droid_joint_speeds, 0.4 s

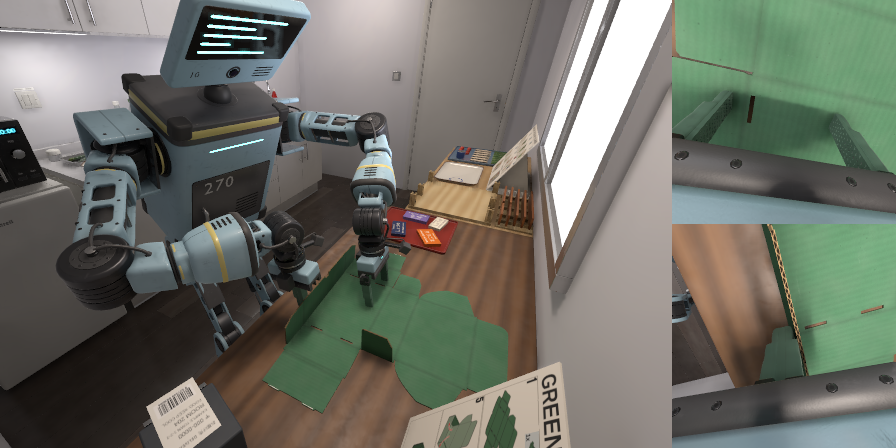R joints 94 32 -84 106 71 -82 -27, 470 -93 59, 7 13 -99, 98 17 10, 0. L joints 118 16 -124 83 88 -56 81, 563 104 16, 18 4 -98, 20 -98 0, 109. Torso joints 433. Base. Camera 879 -470 586, -55 68 -49, 78 63 0

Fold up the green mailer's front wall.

[-0.34, 0.57, -0.29, 0.79, -1.53, 0.31, 0.53, 1.00, 0.00, 0.00, 0.00, 0.00, 0.00, 0.00, 0.00, 0.00, 0.000, 0.000, 0.000, 0.000]
